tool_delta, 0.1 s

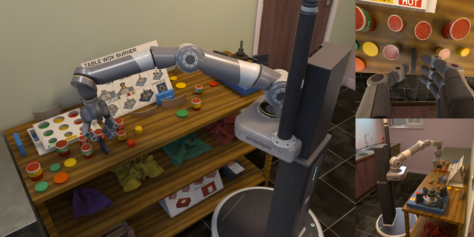R -358 909 1106, 5 100 4, 81 -6 59, 28, tips 0 -27 176, 30 25 178, 0 25 178, -30 24 178. Base. Camera 1010, -2 60 80, 100 4 0

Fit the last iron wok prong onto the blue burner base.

R502498523500500501501t500500500i500500500m500500500r500500500 B500500500
